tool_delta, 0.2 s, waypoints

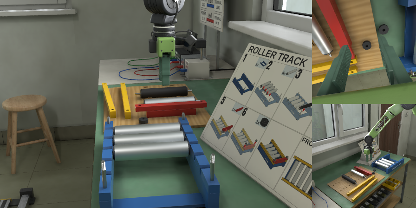R 20 291 1049, -1 100 -1, 12 0 -99, 48. Base. Camera 434, -1 32 95, 100 2 0

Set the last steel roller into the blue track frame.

R525407514501501502501 B500501500
